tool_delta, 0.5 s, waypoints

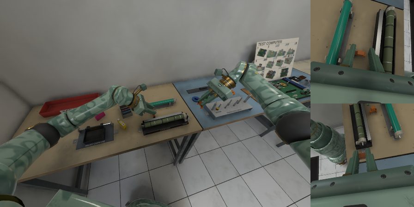R 237 385 382, -69 70 -20, -27 0 96, 17. L -14 452 387, 68 70 19, 27 -1 -96, 32. Base. Head 12 46. Camera 508, 0 72 69, 100 0 0

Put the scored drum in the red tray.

R500500500500500500483 L550556505513484511512 B500500500 E499500
